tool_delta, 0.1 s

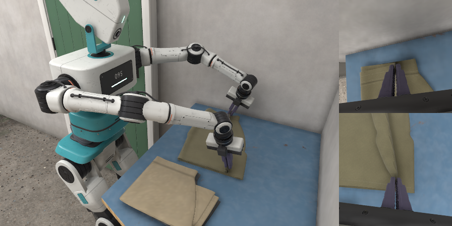R 245 696 790, 26 93 25, 88 -12 -46, 4. L 344 694 1215, -13 88 45, 83 34 -43, 5. Base. Camera 1533, 0 50 87, 100 -1 0

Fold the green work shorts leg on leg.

R500502500500500499515 L501502499498500499510
